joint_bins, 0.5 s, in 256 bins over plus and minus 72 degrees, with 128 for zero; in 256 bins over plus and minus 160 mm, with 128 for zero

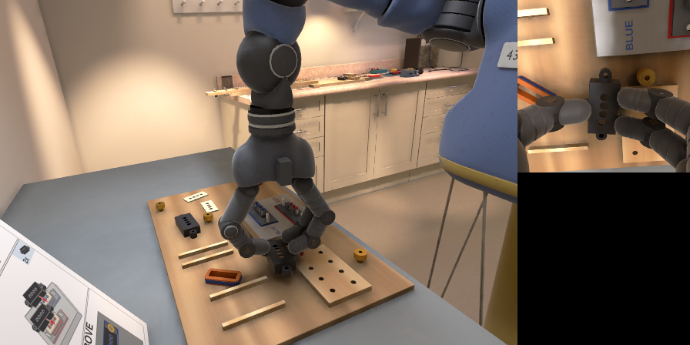R joints 113 25 -113 124 -68 10 11, 600 -45 41, 0 0 -100, -100 8 0, 23, tips 0 -24 159, 15 22 160, -15 22 160. Torso joints 607. Camera 749 333 319, -30 -89 -36, -94 34 -6

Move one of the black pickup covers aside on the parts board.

137 144 126 137 125 133 120 14 128 128 128 128 128 128 128 128 128 128
